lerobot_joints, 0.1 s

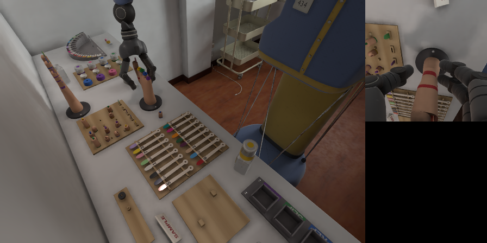R joints 114 64 -121 118 -60 9 -41, 675 -338 875, 10 28 -95, -99 -7 -13, 47, tips 0 -35 177, 15 34 178, -15 34 178. Torso joints 613. Base. Camera 853 331 1365, -32 -58 -75, -85 53 -5
{"j1.pos": 113.9, "j2.pos": 63.6, "j3.pos": -121.0, "j4.pos": 118.2, "j5.pos": -60.3, "j6.pos": 9.5, "j7.pos": -40.9, "grip.pos": 31, "thumb_x.pos": 0.0, "thumb_y.pos": -35.4, "thumb_z.pos": 176.8, "index_x.pos": 15.2, "index_y.pos": 33.8, "index_z.pos": 178.4, "middle_x.pos": -15.2, "middle_y.pos": 33.6, "middle_z.pos": 178.1, "t1.pos": 613.2, "forward.pos": 0.0, "left.pos": 0.0, "turn_left.pos": 0.0}

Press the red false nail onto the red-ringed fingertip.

{"j1.pos": 113.5, "j2.pos": 63.7, "j3.pos": -121.0, "j4.pos": 118.1, "j5.pos": -59.9, "j6.pos": 9.1, "j7.pos": -41.1, "grip.pos": 31, "thumb_x.pos": 0.0, "thumb_y.pos": -35.5, "thumb_z.pos": 176.7, "index_x.pos": 15.2, "index_y.pos": 33.9, "index_z.pos": 178.3, "middle_x.pos": -15.2, "middle_y.pos": 33.2, "middle_z.pos": 178.0, "t1.pos": 613.2, "forward.pos": -0.1, "left.pos": 0.0, "turn_left.pos": 0.0}
